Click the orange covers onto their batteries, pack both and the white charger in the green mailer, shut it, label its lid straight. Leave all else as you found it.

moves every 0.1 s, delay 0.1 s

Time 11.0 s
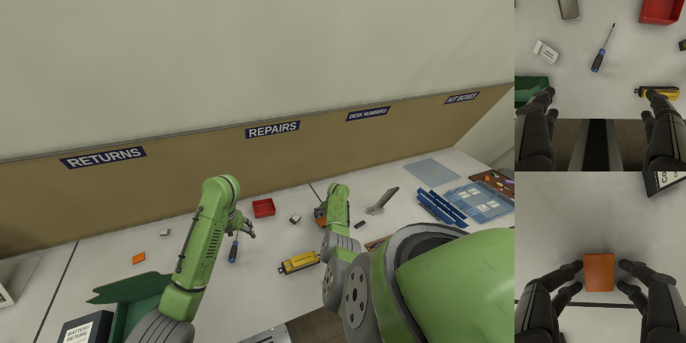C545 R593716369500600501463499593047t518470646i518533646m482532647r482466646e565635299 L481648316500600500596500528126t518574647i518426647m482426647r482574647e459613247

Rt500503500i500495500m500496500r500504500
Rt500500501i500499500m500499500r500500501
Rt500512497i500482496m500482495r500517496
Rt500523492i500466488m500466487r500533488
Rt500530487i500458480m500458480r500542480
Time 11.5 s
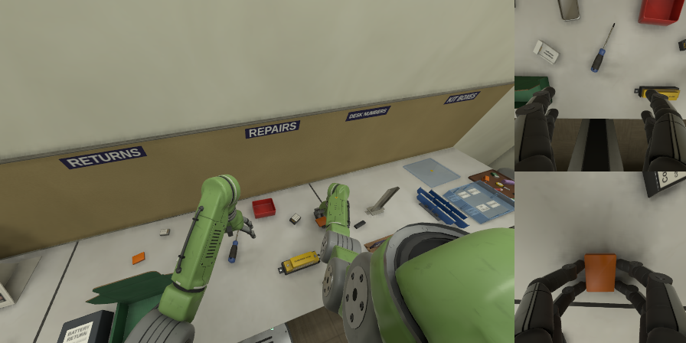C545 R594716368500600501462500593042t518472646i518529646m482528646r482471646e565635299 L481648316500600500596500528126t518574647i518426647m482426647r482574647e459613247

R498506497t500527489i500463483m500463483r500539483
Rt500525491i500466486m500466486r500535486
Rt500523492i500467487m500468487r500533487
Rt500522492i500469488r500532488
Rm500469488r500531488
R498504497t500521493i500470489m500470489r500530489 L498500500500499500500t500497500i500503500m500503500r500497500
R498495497 L490504500500496500500t500492500i500509500m500509500r500491500
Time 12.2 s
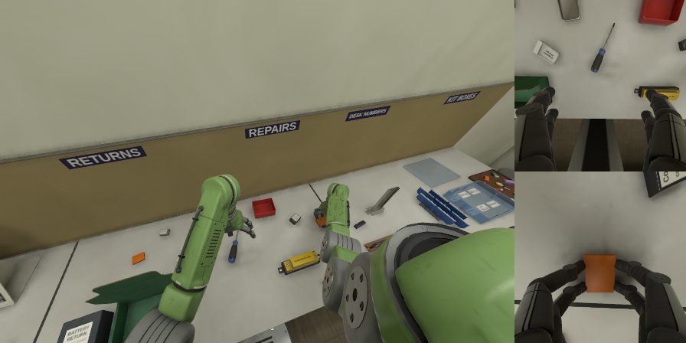C545 R593716368500600501462500593038t518473646i518527645m482526646r482472645e565635299 L481648316500600500596500528126t518574647i518426647m482426647r482574647e459613247

R498483497 L480509500500491500500t500488500i500512500m500512500r500488500
R498465499 L467514500500486500500t500489500i500511500m500511500r500489500
R493456500500499500500i500471489m500471489 L458517499500483500500t500492500i500511500m500511500r500489500
R481462503500494500500t500520493i500471490r500529490 L454519499501481500500t500494500i500511500m500511500r500489500
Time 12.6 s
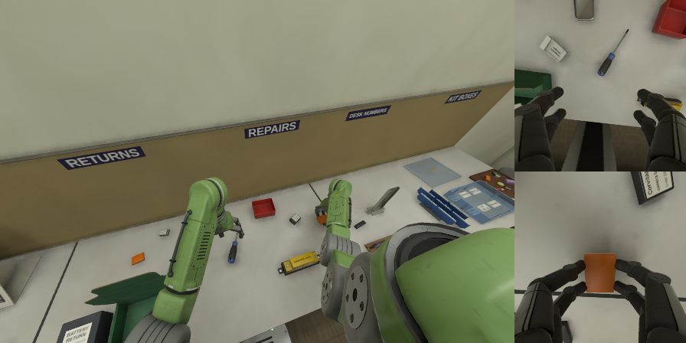C545 R592709367500600500462500593039t518473646i518527646m482527646r482472645e563635296 L472652316500600499592500540108t518562647i518438647m482438647r482562647e456616245

R468474507499489500500 L453520500501481500500t500495500i500511500m500511500r500489500e491515497
R458485512499485500500i500472490 L454520501500480501500t500494500i500511500m500511500r500489500e491509498
R453493514500484500500 L454520502500480501500t500493500i500511500m500511500r500489500e492507499
R454496513500484500500 L454521502500481501500t500492500i500511500m500511500r500489500
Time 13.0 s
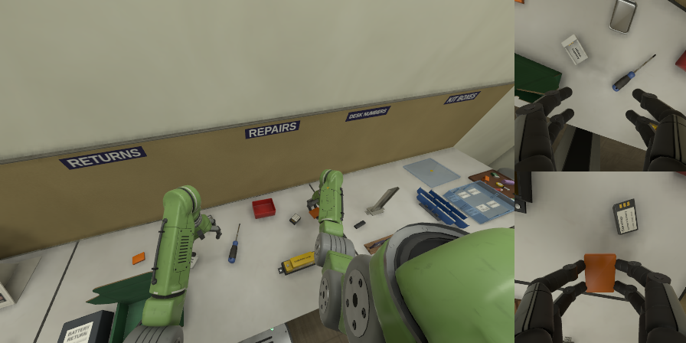C545 R578697372501600500447500585039t518473646i518528646m482527646r482472645e559634297 L451662317500600500574500567085t518553647i518453647m482453647r482547647e452623244

R459497511500486501500e486495508 L454520501500481501500t500492500i500510500m500510500r500490500
R470496508500490501500e490493507 L454519500501481501500t500491500i500505500m500505500r500495500
R481497504500493501500 L454519500501480501500t500491500i500504500m500504500r500496500
R490498501 L454518501500480500500t500491500
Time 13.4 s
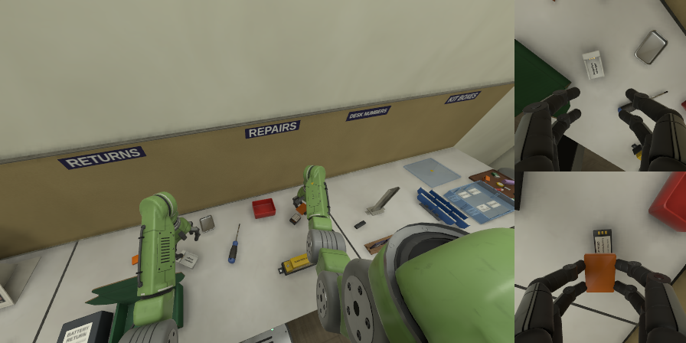C545 R564696376500600500433500574039t518473646i518528646m482527646r482472645e553632299 L433670317500600500555500584066t518544647i518462647m482462647r482538647e449627244

R495499500500498500500 L454518502500481500500t500495499i500513498m500513498r500487498
R497500500500499500500 L454518502501481501500t500499500i500501500m500501500r500499500
L454518502501481501500t500499500
L454518502500481501500
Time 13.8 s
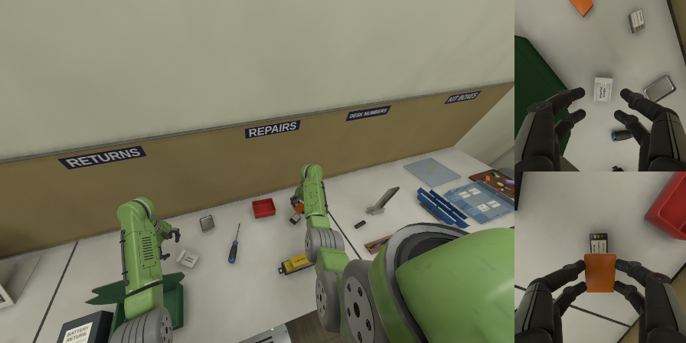C545 R561696377500600500430500572039t518473646i518528646m482527646r482472645e552631300 L411679319501600500524500597052t518537647i518469646m482469646r482531646e443631249

L453518502500480501500
L453517502501480501500
L453517502501481501500
L454517502500481501500
